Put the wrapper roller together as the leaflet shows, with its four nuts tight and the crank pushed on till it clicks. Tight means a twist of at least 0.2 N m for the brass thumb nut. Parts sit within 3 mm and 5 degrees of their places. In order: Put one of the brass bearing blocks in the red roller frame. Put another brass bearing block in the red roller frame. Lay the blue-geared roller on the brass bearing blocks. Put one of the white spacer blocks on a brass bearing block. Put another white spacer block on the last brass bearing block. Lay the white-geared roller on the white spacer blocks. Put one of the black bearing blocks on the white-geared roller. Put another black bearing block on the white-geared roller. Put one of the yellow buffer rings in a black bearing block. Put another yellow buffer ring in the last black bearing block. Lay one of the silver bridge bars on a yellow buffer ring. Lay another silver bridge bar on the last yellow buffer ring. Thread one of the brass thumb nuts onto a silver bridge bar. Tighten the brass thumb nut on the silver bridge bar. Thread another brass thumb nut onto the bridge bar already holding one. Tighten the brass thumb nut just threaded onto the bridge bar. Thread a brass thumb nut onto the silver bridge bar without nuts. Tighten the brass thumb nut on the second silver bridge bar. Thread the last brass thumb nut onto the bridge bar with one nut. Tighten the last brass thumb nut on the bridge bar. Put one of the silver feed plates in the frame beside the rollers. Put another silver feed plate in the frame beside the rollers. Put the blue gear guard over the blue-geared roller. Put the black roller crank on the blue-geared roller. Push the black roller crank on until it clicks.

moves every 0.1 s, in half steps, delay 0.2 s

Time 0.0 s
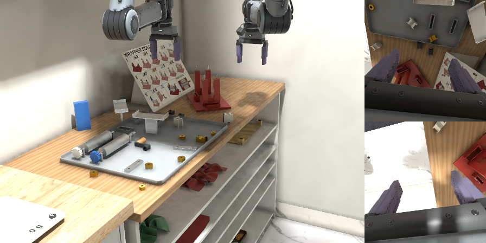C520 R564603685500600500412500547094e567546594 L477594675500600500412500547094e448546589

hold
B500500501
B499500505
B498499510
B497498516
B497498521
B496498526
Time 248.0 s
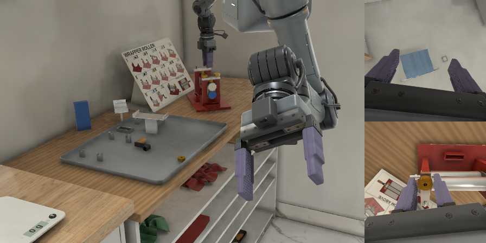C520 R523624763500600500564500423033e547513705 L528574379489554416581456461094e574588494

R500500500500392500500
R500500500500392500500
R500500500500392500500e490488500
R500500500500392500500
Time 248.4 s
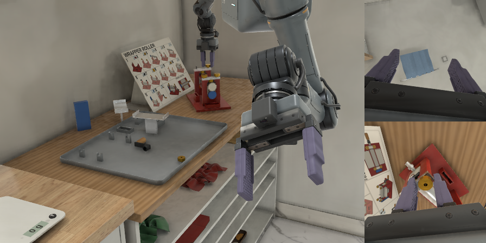C520 R523624763500600500599500486033e544508705 L528574379489554416581456461094e574588494

R500498502500392502500
R500498502500392502500
R500500500500392500500
R500502498500392500500
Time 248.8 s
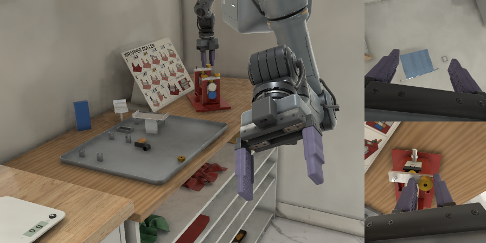C520 R523624764500600500570500572033e541505705 L529574379489554416581456461094e573589494

R500500500500394500500
R500500500500394500500e494496501
R500500500500392502500
R500500500500392502500
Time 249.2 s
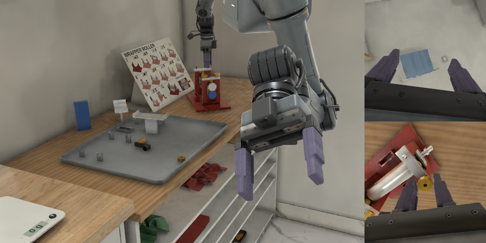C520 R523624763501600500505500600033e538503706 L528574379489554416581456461094e574588494

R502500500500396500500
R498500500500412500500
R500500500500432500500
R500500500500462500500
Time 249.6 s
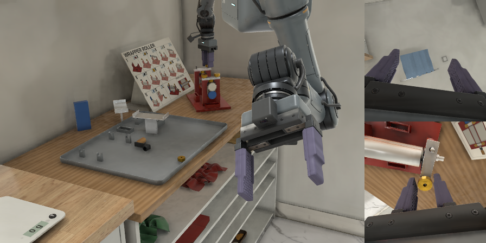C520 R523624763500600500429500571033e535501705 L528574379489554416581456461094e574588494

R500500500500488500500
hold
R502500500500500500467
hold
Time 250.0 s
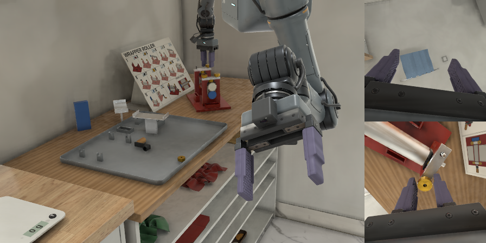C520 R523624763500600500422500562033e534501705 L528574379489554416581456461094e574588494

hold
hold
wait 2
R500498502500506500500
R500498502500528500500
